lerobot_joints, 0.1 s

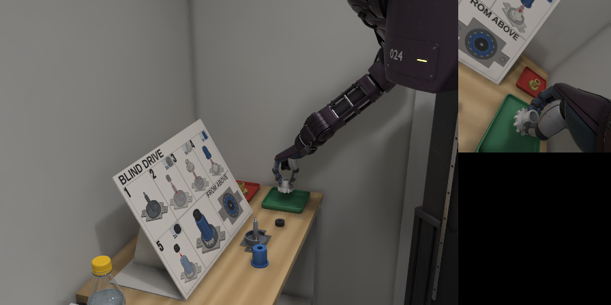R joints -56 27 24 89 -1 -22 70, 75 -497 75, 1 -1 -100, 55 -83 1, 17, tips 13 23 104, 20 52 105, 5 53 105, -8 34 53, -17 33 48. Torso joints 901. Base. Camera 728 666 674, -36 -86 -36, -92 39 -2
{"j1.pos": -56.1, "j2.pos": 27.3, "j3.pos": 23.6, "j4.pos": 89.4, "j5.pos": -0.8, "j6.pos": -21.6, "j7.pos": 70.4, "grip.pos": 21, "thumb_x.pos": 12.7, "thumb_y.pos": 22.8, "thumb_z.pos": 104.0, "index_x.pos": 20.1, "index_y.pos": 51.7, "index_z.pos": 105.2, "middle_x.pos": 5.1, "middle_y.pos": 53.1, "middle_z.pos": 104.6, "ring_x.pos": -8.2, "ring_y.pos": 33.9, "ring_z.pos": 52.9, "little_x.pos": -17.3, "little_y.pos": 32.5, "little_z.pos": 48.1, "t1.pos": 901.1, "forward.pos": 0.0, "left.pos": 0.0, "turn_left.pos": 0.0}

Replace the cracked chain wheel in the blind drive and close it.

{"j1.pos": -57.5, "j2.pos": 28.8, "j3.pos": 21.6, "j4.pos": 96.1, "j5.pos": -1.5, "j6.pos": -23.7, "j7.pos": 68.2, "grip.pos": 2, "thumb_x.pos": 13.5, "thumb_y.pos": 34.0, "thumb_z.pos": 101.3, "index_x.pos": 19.0, "index_y.pos": 45.6, "index_z.pos": 103.2, "middle_x.pos": 5.0, "middle_y.pos": 48.0, "middle_z.pos": 102.6, "ring_x.pos": -8.2, "ring_y.pos": 33.9, "ring_z.pos": 51.2, "little_x.pos": -16.4, "little_y.pos": 32.5, "little_z.pos": 46.5, "t1.pos": 901.1, "forward.pos": 0.0, "left.pos": 0.0, "turn_left.pos": 0.0}
